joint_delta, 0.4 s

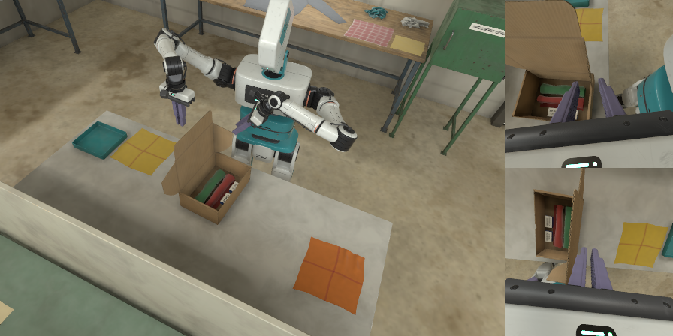R joints 148 44 -125 89 -52 101 47, 428 -284 407, 0 1 -100, -18 -98 -1, 9. L joints 99 26 -75 130 -85 63 21, 273 -90 304, 3 -62 -79, -100 -3 -1, 40. Torso joints 401. Base. Camera 1344 238 1327, -64 -14 -75, -30 95 7

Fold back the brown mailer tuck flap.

R493500500514497486511491 L480467465490444482520500 B500500500
